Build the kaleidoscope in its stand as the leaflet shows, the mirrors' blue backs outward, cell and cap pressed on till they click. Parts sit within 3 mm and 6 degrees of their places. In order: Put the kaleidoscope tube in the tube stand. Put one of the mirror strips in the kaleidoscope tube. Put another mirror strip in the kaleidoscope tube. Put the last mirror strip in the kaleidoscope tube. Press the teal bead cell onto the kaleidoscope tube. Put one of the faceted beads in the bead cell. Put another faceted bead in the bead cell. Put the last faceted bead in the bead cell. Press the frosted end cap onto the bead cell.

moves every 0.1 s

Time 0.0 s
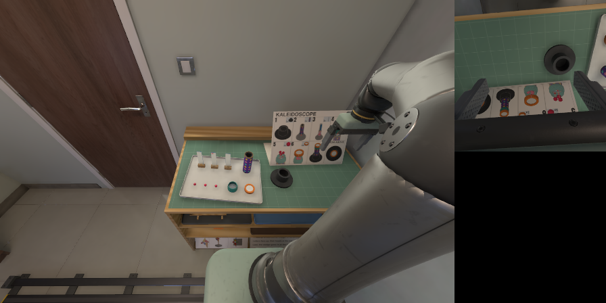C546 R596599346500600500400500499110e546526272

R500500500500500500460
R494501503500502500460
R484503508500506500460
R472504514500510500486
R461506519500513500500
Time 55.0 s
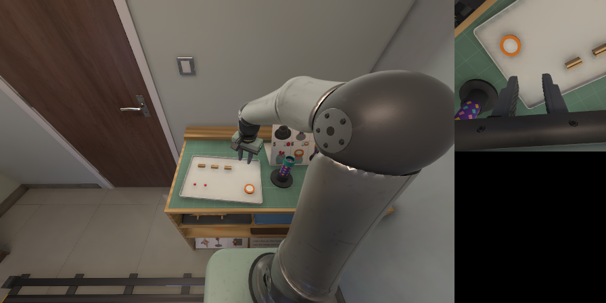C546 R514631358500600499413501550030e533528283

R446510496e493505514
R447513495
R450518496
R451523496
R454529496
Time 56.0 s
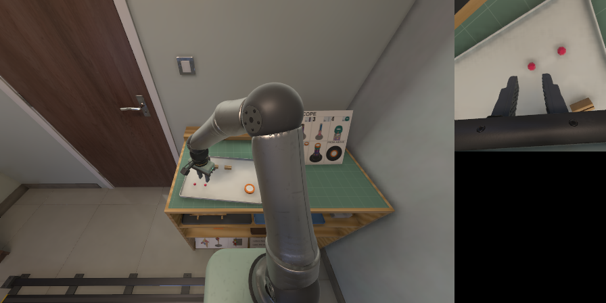C546 R470662355500600499413501550030e516541308

R499515499
hold
R501500500
hold
R500501501
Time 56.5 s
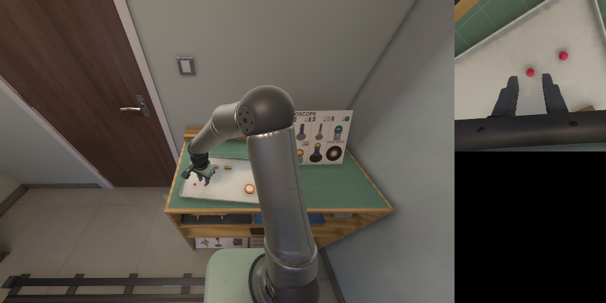C546 R470666355500600499413500550030e515542310

R500507501
R501513500
R501516500
R500516500
R500513500
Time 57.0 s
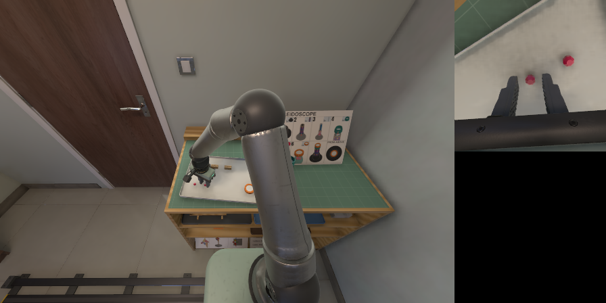C546 R470672355500600499413500550030e513545314

R500508500
R500504500
hold
hold
R500500500500500500479
hold
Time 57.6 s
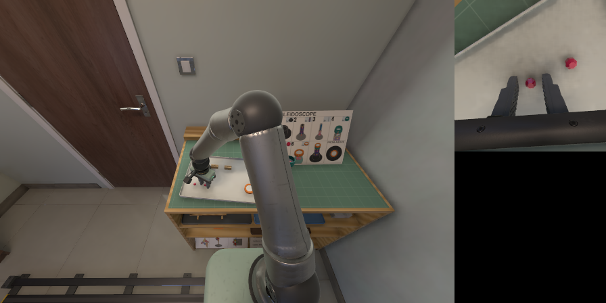C546 R470675355500600499413500550024e512546315

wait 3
R500500500500500500496
hold
hold
R500487500
R501473501
R506460501
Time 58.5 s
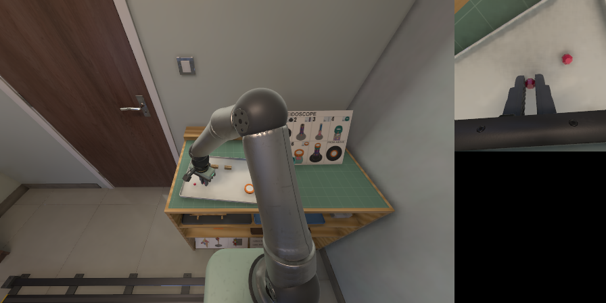C546 R470669355500600500413500550012e514544312

R511453501500500500500
R518450501e523479473
R525453503
R532458505
R537463504
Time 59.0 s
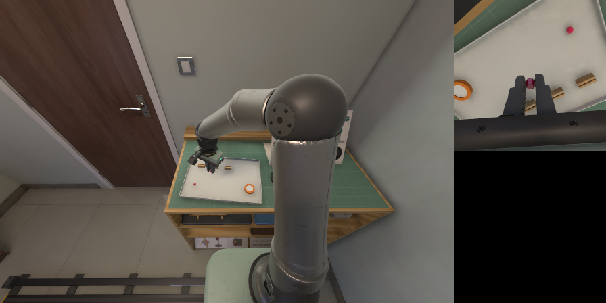C546 R482643356500600500413500550012e525533296

R544469505
R548474506
R549479506
R550483506
R553486506
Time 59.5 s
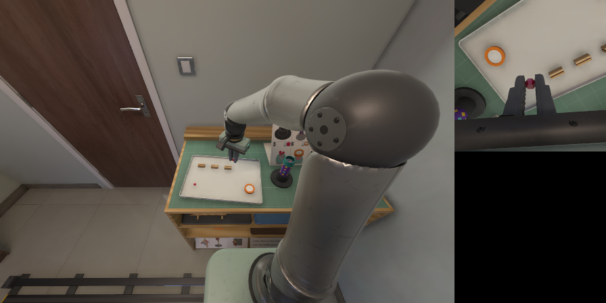C546 R505630359500600500413500550012e533528284

R553489506
R553492507
R554495507
R555497506
R554498506
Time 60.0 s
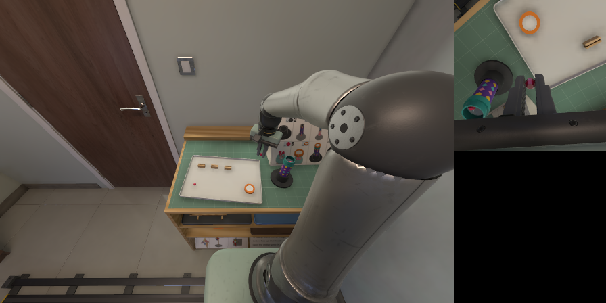C546 R538625363499600500413500550012e538527281

R554500506
R554502506
R553504506
R550508506
R537513504
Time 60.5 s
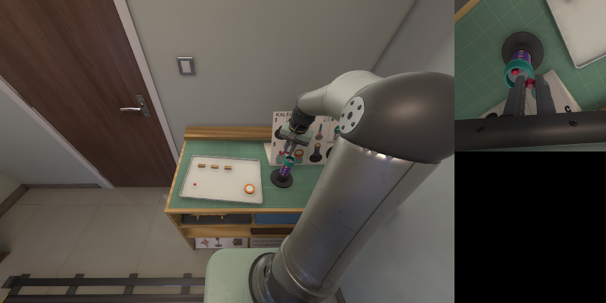C546 R567627366499600499413500550012e546529287

R522515503
R508510502
R502503500
hold
R500500500
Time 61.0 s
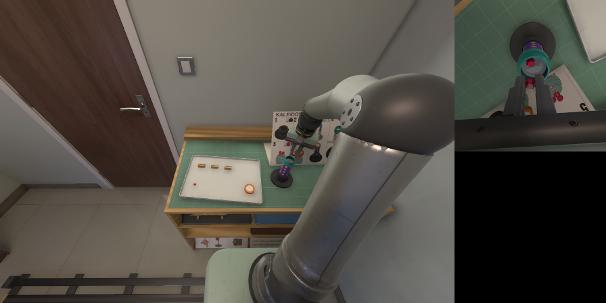C546 R573631366500600500413500550012e548531290

R500502500
R500506500
R500510501
R500511501
R500508500500500500510
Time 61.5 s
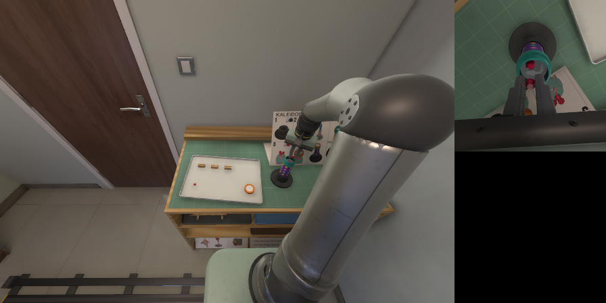C546 R573635367500600499413500550012e549532292

R500504500500500500508
hold
hold
hold
hold
R493492499
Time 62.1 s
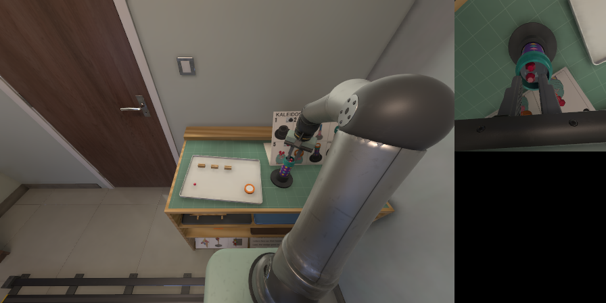C546 R573636366500600499413500550020e549532292

R484485499500500500510
R469486497
R457491496
R450494495
R449496495
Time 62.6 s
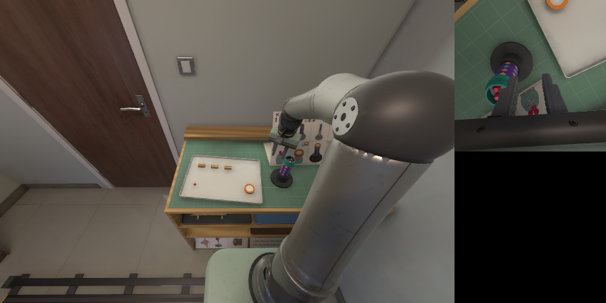C546 R552630365500600500413500550030e542529286

R448498495
R448499496
R449501495
R450502495
R449502495
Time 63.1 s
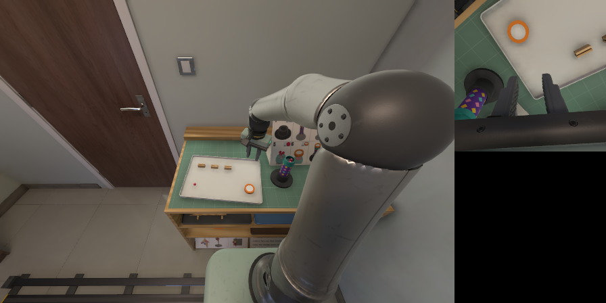C546 R523630362500600500413500550030e536528284

R449503495
R449505495
R449506496e493504511
R449507496
R450510495
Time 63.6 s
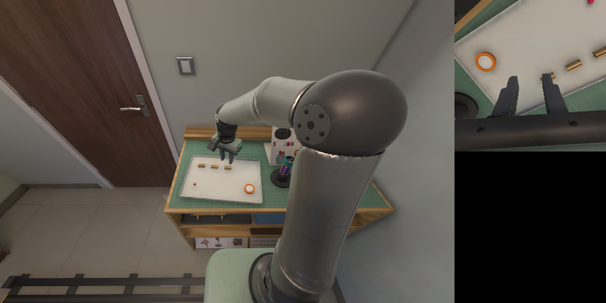C546 R495633359500600499413501550030e531529289

R450512495
R451514496
R452518495
R454523495
R458528496
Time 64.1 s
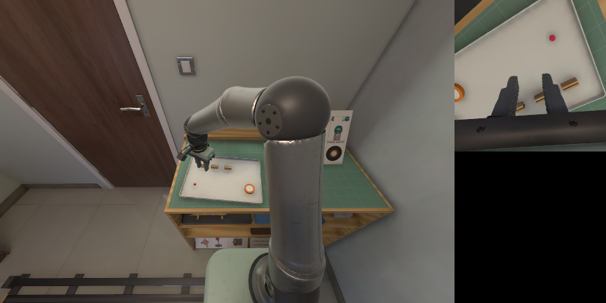C546 R471642357500600499413501550030e521535300

R463533497
R471539497
R479542498
R489536499
R495526499
